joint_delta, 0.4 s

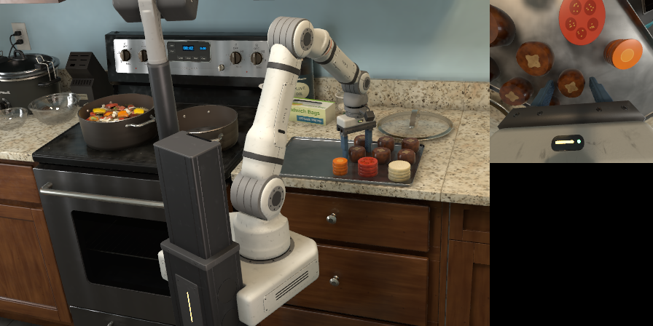R joints -5 22 109 0 50 -62, 544 44 35, -1 0 -100, -92 39 1, 70. Torso joints 461. Base. Camera -996 -1084 923, 62 66 -43, 69 -71 -10

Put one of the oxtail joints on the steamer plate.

R501504502500494499479 B500500500
